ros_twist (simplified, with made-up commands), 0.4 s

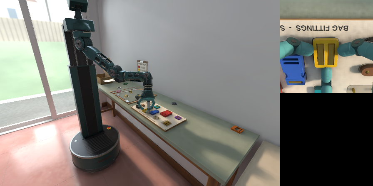R 601 232 12, -1 -7 -100, -87 50 -3, 40, tips 0 -31 137, 24 14 137, -23 14 137. Base. Camera 1218 -286 463, -75 56 -36, 59 80 0

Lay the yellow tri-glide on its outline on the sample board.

twist: {linear: {x: 0.000, y: 0.000, z: 0.001}, angular: {x: 0.00, y: 0.00, z: 0.00}}
gripper: {position: 0.039}
thumb: {thumb_x: 0.000, thumb_y: -0.005, thumb_z: 0.003}
index: {index_x: 0.007, index_y: 0.007, index_z: 0.006}
middle: {middle_x: -0.001, middle_y: 0.004, middle_z: 0.002}
cmd_vel: {linear: {x: 0.000, y: 0.000}, angular: {z: 0.000}}
